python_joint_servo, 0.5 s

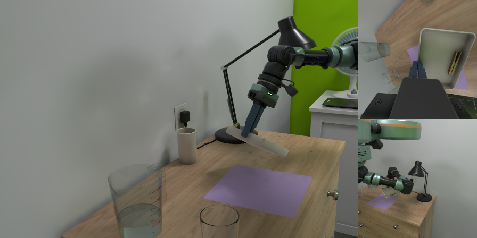R joints 64 71 -94 123 -105 65 -96, 450 114 145, 24 48 -85, -37 -76 -53, 2. Torso joints 651. Camera 80 1008 486, 53 -80 -29, -84 -54 -6
arm.servo_j([1.120, 1.243, -1.635, 2.149, -1.830, 1.134, -1.677])
arm.gripper.move(0.002)
torso.move(0.651)

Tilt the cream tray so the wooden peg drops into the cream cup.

arm.servo_j([1.078, 1.133, -1.548, 2.116, -2.039, 0.969, -1.460])
arm.gripper.move(0.000)
